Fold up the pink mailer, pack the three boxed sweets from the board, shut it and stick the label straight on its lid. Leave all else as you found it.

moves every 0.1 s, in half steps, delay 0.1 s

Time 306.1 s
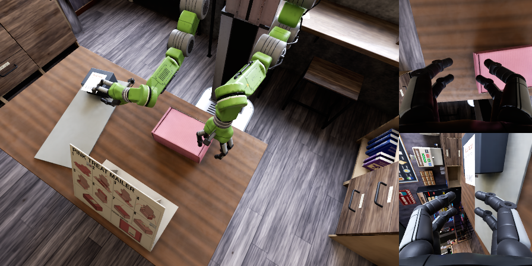C563 R395686397412534532532594488036t518474646i518526647m482526647r482474647e483661447 L514675328488598483421501561055t518541647i518470647m482470647r482529647e563630403

L501498502t500488500i500506500m500506500r500495500
Lt500487500i500504500m500505500r500496500
R499500503 Lm500502500r500499500
Lt500492497i500514495m500514495r500486495
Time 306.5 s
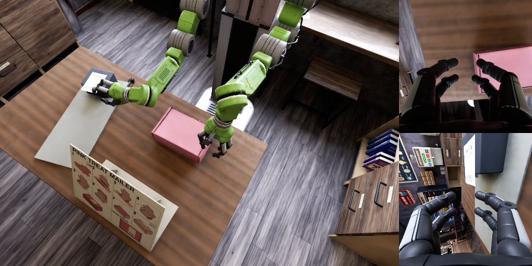C563 R396686397412534532532594488036t518474646i518526647m482526647r482474647e483661447 L514675328488598483421501561031t518526647i518479647m482479647r482521647e563630403

R502498504 Lt500497500i500501500m500501500r500499500
Lt500495498i500506498m500505498r500495498
Lt500488496i500512495m500512495r500488495
R494506505e496488496 Lt500500501i500496501m500496501r500504501
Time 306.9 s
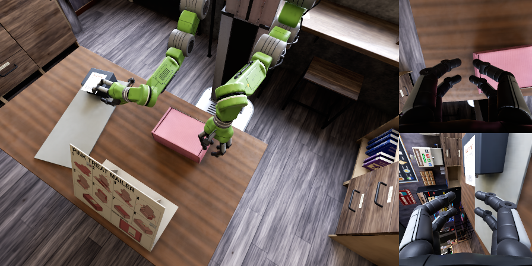C563 R396686397412534532532594488036t518474646i518526647m482526647r482474647e483661448 L514675328488598483421500562017t518519645i518486645m482486645r482514645e563630403

R483522511 Li500491503
R475534517
R471538519 Lm500495501
R477528516500500500500 Lr500502501
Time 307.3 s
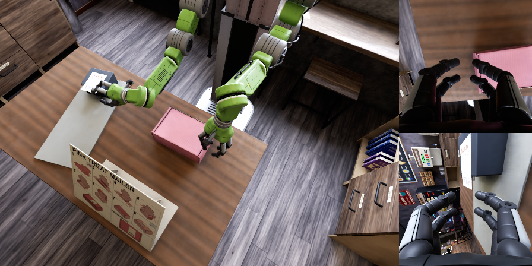C563 R392690399412534532532594488036t518474646i518526647m482526647r482474647e481660448 L514675328488598483421500562022t518520647i518482646m482482646r482518646e563629403

hold
R499502503
hold
hold
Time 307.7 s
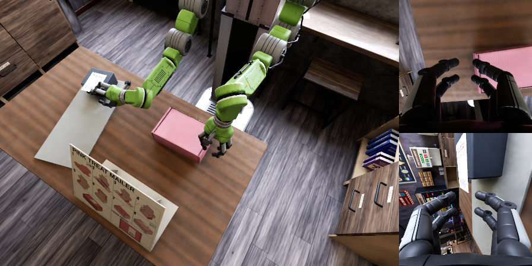C563 R389694400412534532532594488036t518474646i518526647m482526647r482474647e480660448 L514675328488598483421501562024t518520647i518480647m482480646r482520647e563629403

R487502506
R472508512
R465512515
R465512515
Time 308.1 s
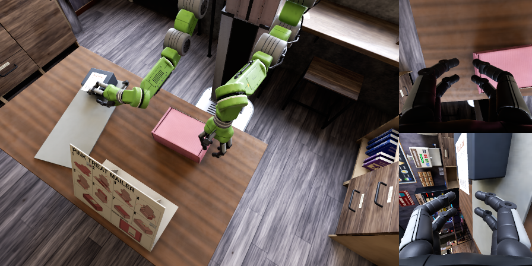C563 R385695401412534532532594488036t518474646i518526647m482526647r482474647e479660448 L514675328488598483421500562024t518520647i518480647m482480646r482520647e563629403

R467510514
R469510513
R482506509
hold
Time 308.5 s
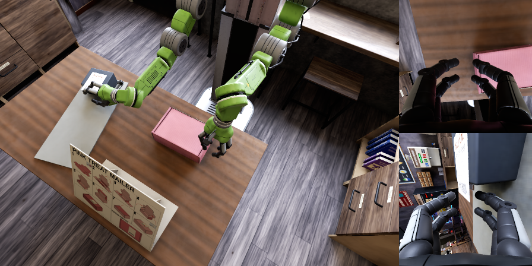C563 R378698404412534532532594488036t518474646i518526647m482526647r482474647e475659447 L514675328488598483421501562024t518520647i518480647m482480646r482520647e563629403

hold
Rt500502500i500497500m500497500r500503500
R501498502t500504500i500495500m500495500r500505500
Rt500504500i500495500m500495500r500505500
Rt500504500i500495500m500495500r500505500
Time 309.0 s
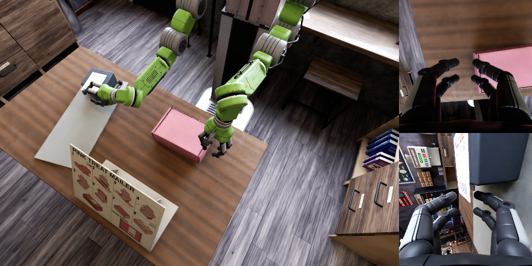C563 R378698404412534532532594488030t518477646i518523647m482523647r482477647e475659447 L514675328488598483421500562024t518520647i518480647m482480646r482520647e563629403

Rt500504500i500495500m500495500r500505500
Rt500504500i500495500m500495500r500505500
Rt500504500i500495500m500495500r500505500
Rt500504500i500495500m500495500r500505500
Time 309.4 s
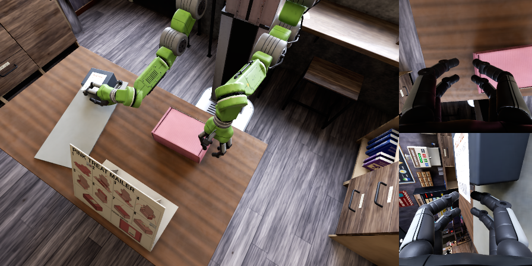C563 R378698404412534532532594488019t518482646i518517647m482517647r482483647e475659447 L514675328488598483421501562024t518520647i518480647m482480646r482520647e563629403

Rt500504500i500494500m500495500r500505500
Rt500504500i500494500m500495500r500505500
Rt500504501i500494500m500495500r500505500
Rt500504501i500494500m500495500r500505500
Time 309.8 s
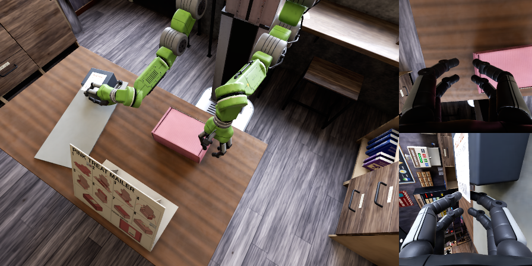C563 R378698404412534532532594488007t518487646i518510647m482511647r482489647e475659447 L514675328488598483421501562024t518520647i518480647m482480646r482520647e563629403

Rt500505500i500495500m500495500r500505500
Rt500506500m500495500r500505500
Rt500504498i500495498m500496498r500504498
Rt500508496i500488494m500489494r500511494
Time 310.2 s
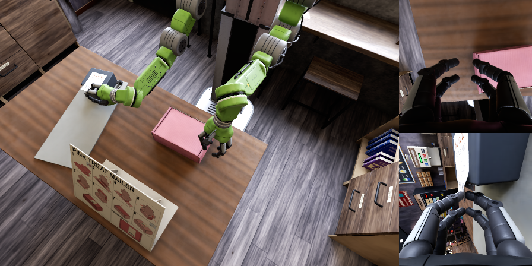C563 R378698404412534532532594488000t518492648i518506648m482507647r482493647e475659447 L514675328488598483421501562024t518520647i518480647m482480646r482520647e563629403

Rt500512493i500481489m500482490r500518490
Rt500514493i500479489m500481490r500519490
hold
hold
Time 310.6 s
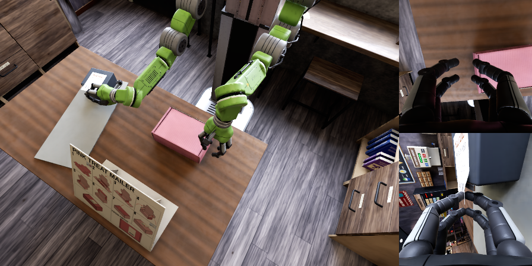C563 R378698404412534532532594488000t518493646i518505646m482505646r482495646e474659447 L514675328488598483421501562024t518520647i518480647m482480646r482520647e563629403

Ri500481490
hold
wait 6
R503492501
R503486496
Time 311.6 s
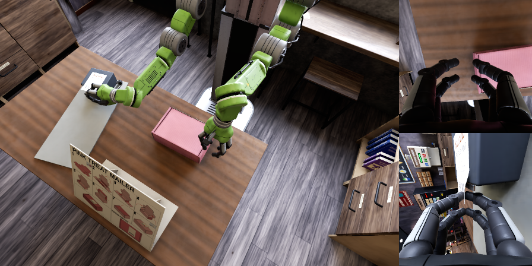C563 R378698404412534532532594488000t518493646i518504646m482505646r482495646e474659447 L514675328488598483421501562024t518520647i518480647m482480646r482520647e563629403

R502478495
R501474493
R499470494
R499466494
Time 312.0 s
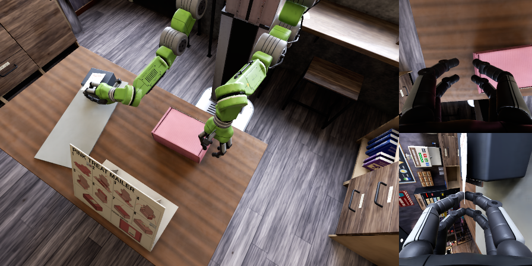C563 R378694403412534532532594488000t518493646i518504646m482505646r482495646e475658447 L514675328488598483421500562024t518520647i518480647m482480646r482520647e563629403

R500458496
R503452496
R521438492
R541436488497502499500
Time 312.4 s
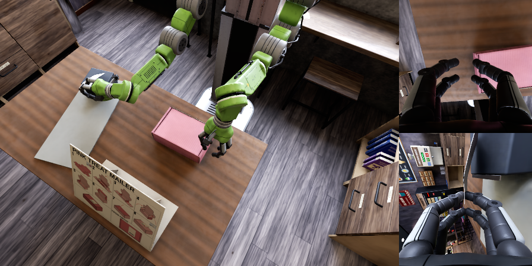C563 R378685401412534532532594488000t518493646i518504646m482505646r482495646e475657447 L514675328488598483421501562024t518520647i518480647m482480646r482520647e563629403

R553450485485516496500
R553472485470530493500
R549484482460538491500
R547490483456540488500
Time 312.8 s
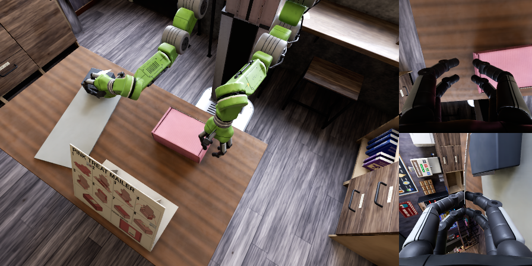C563 R388677399418542537533590471000t518493646i518504646m482505646r482495646e477654444 L514675328488598483421500562024t518520647i518480647m482480646r482520647e563629403

R549490482453542488500
R548490485453542488500
R549490487456542488500
R549490487455542487500
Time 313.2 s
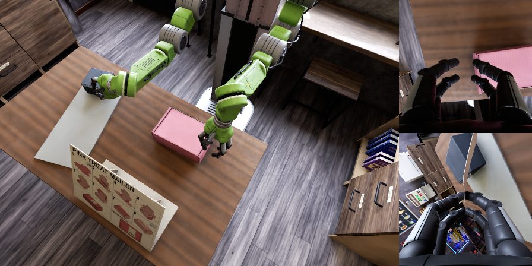C563 R399676395433562542526572436000t518493646i518504646m482505646r482495646e476648438 L514675328488598483421501562024t518520647i518480647m482480646r482520647e563629403

R549490487455542487500
R549490487455542487500
R549492487455542487500
R548492489455542487500
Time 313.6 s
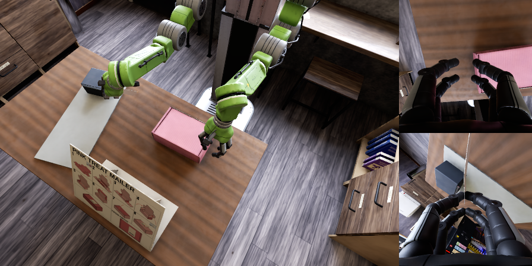C563 R409675392451579536509546411000t518493646i518504646m482505646r482495646e475642436 L514675328488598483421500562024t518520647i518480647m482480646r482520647e563629403

R548492489455542487500
R548494489455542487500
R550494488455542487500
R550494488455542487500
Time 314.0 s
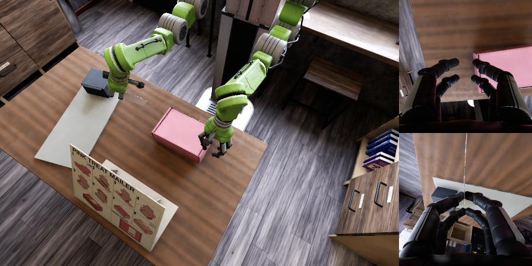C563 R420674388467592520484515402000t518493646i518504646m482505646r482495646e476638440 L514675328488598483421500562024t518520647i518480647m482480646r482520647e563629403

R550494488456542488500
R551494490456542488500
R551494490455540487500
R551494490457540486500
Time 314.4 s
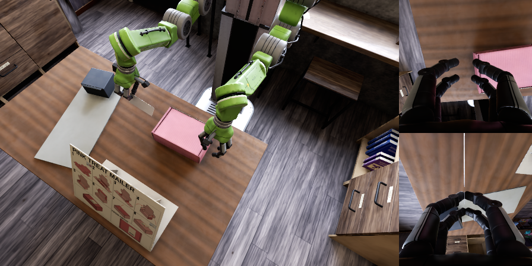C563 R429673386476597501460491409000t518493646i518504646m482505646r482495646e479639449 L514675328488598483421500562024t518520647i518480647m482480646r482520647e563629403

R550494488470542479500
R548494485485542470500
R546494484496542462500
R546494484503542456500
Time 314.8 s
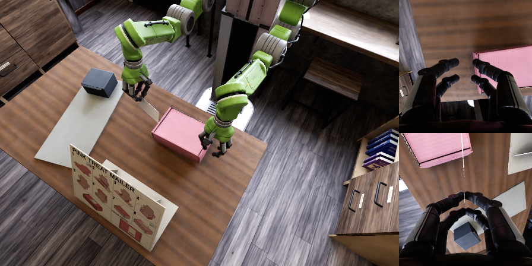C563 R441671382490598485430483431000t518493646i518504646m482505646r482495646e482639455 L514675328488598483421500562024t518520647i518480647m482480646r482520647e563629403

R546494486505540453500
R547494487505540453500e479462479
R547492487504540455500
R547494487504540455500e481484489
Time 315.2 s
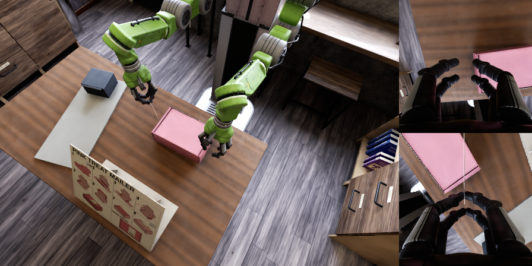C563 R451670379519597488412511454000t518493646i518504646m482505646r482495646e479629451 L514675328488598483421500561024t518520647i518480647m482480646r482520647e563629403

R547494487504540453500e483498493
R547496487504540453500e485506496
R547496487504540455500e490510503
R547498487504540455500e496516509
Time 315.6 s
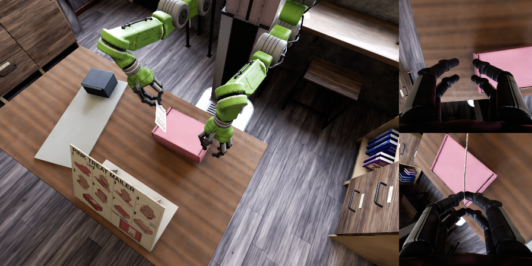C563 R462669375545588482411542482000t518493646i518504646m482505646r482495646e476627450 L514675328488598483421500562024t518520647i518480647m482480646r482520647e563629403

R547496487504540455500e500518513
R548496489504540455500e504528518 Le498498496
R548496489504540455500e512532523
R550498488504540453500e517536530 Le498498496
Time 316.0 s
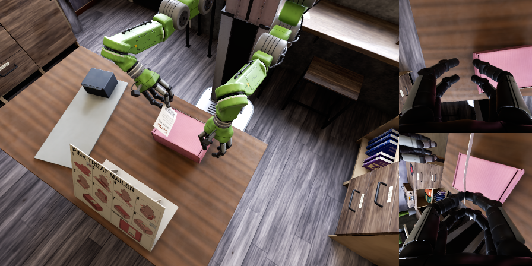C563 R472668372563571469427568508000t518493646i518504646m482505646r482495646e477631454 L514675328488598483421500561024t518520647i518480647m482480646r482520647e563629403

R550496488504540453500
R547496490504536458500
R531496496502522472500
R513498500501508488500
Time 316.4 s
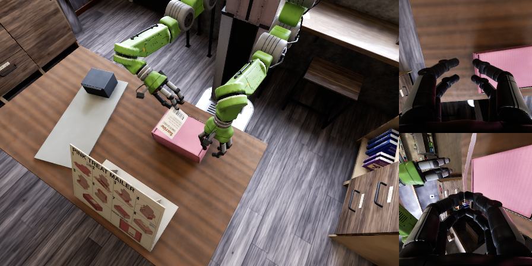C563 R482667369572552453456586527000t518493646i518504646m482505646r482495646e482638461 L514675328488598483421500561024t518520647i518480647m482480646r482520647e563629403

hold
hold
hold
R501524502 L487502509
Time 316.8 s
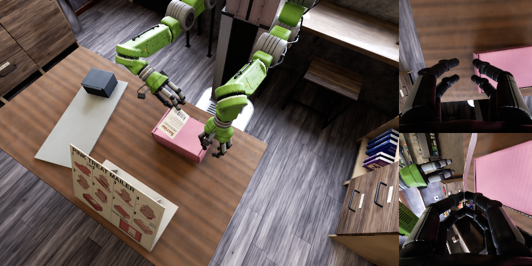C563 R483667369572550452459587528000t518493646i518504646m482505646r482495646e482638462 L514675328488598483421500562024t518520647i518480647m482480646r482520647e563629403

R501548502 L471506514
R498560501 L463508516500502500500
R496556502 L463508516
R501548506 L464510518
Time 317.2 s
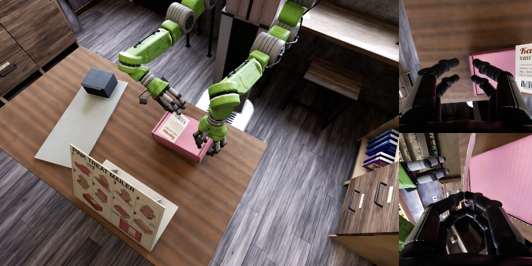C563 R482677369572550452459587528000t518493646i518504646m482505646r482495646e482641462 L508677330488598483422501562024t518520647i518480647m482480646r482520647e561629403

R506540513 L466508517
R510536515 L466508517
R510532515 L466508517501500502500
R511528517 L465508515
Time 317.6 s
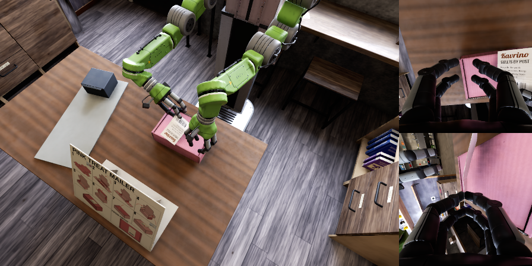C563 R483685371572550452459587528000t518493646i518504646m482505646r482495646e483645463 L501679334488598484422500562024t518520647i518480647m482480646r482520647e557629403

R510526520 L465510515
R510524520 L465508515
R512522519 L468506516
R509512513 L481504512
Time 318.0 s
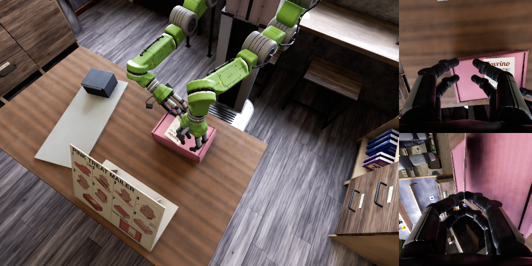C563 R485691374572550452459587528000t518493646i518504646m482505646r482495646e485647466 L493681336487598484422500562024t518520647i518480647m482480646r482520647e554629403

L494502505
hold
L503498501
L499498503
L479502515
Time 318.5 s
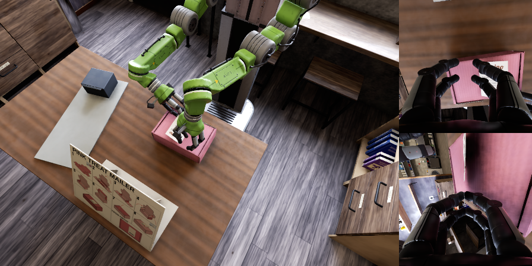C563 R486692375572550452458587528000t518493646i518504646m482505646r482495646e486647467 L491682337487598484422500562024t518520647i518480647m482480646r482520647e552628403

L454506530
R501500502 L443510538
L443514538
L459532530
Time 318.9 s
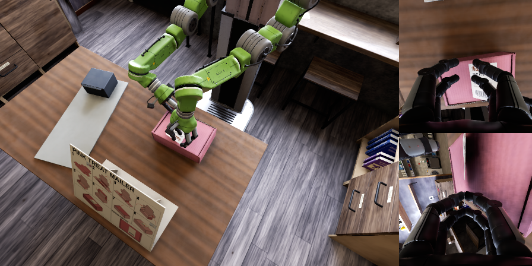C563 R486692375572550452458587528000t518493646i518504646m482505646r482495646e486648467 L483683342487598484422500562024t518520647i518480647m482480646r482520647e548628404

L475544521
L490540512
L500524504
L504516503
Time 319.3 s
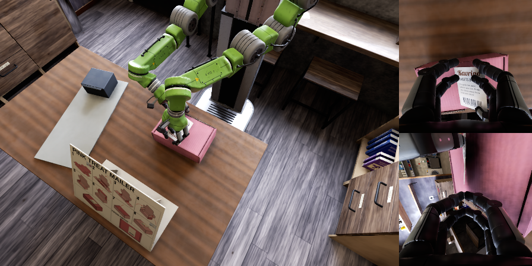C563 R486692375572550452458587528000t518493646i518504646m482505646r482495646e486648467 L476691346488598484422500562024t518520647i518480647m482480646r482520647e544630405

L504518503
L502518504
L503516501
L503508501
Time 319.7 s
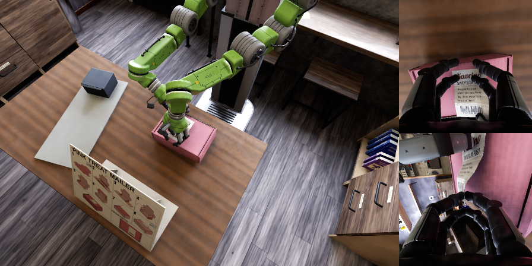C563 R486692376572550452458587528000t518493646i518504646m482505646r482495646e486648467 L477695347487598484422500562024t518520647i518480647m482480646r482520647e545632406

hold
hold
R501498502500498500500
R499498503500496500500
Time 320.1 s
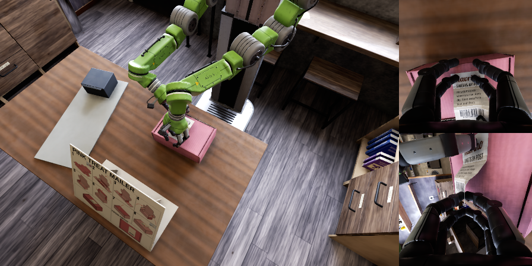C563 R486692375572550452459587528000t518493646i518504646m482505646r482495646e486648467 L476696346487598484422500562024t518520647i518480647m482480646r482520647e545632406

R496498502500494500500
R496498502
hold
R499498503
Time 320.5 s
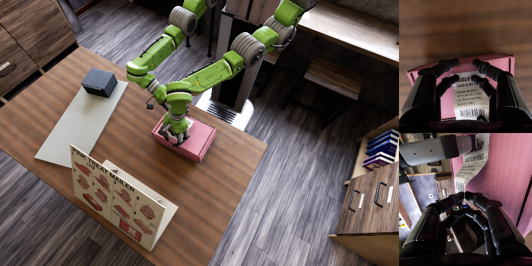C563 R485692376574550455458587527000t518493646i518504646m482505646r482495646e484647465 L477696346487598484422500562024t518520647i518480647m482480646r482520647e545632406

hold
hold
hold
L501502502
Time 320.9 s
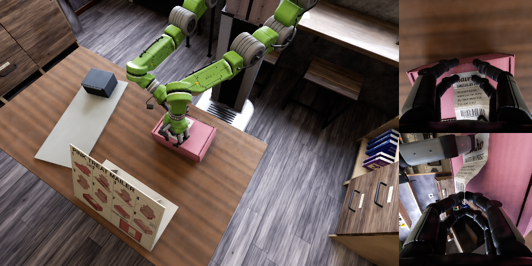C563 R485692376574550455458587527000t518493646i518504646m482505646r482495646e484647465 L477696347487598484422500562024t518520647i518480647m482480646r482521647e545632406

L501510502
L503516501
L503518501r500499500
Lm500500501
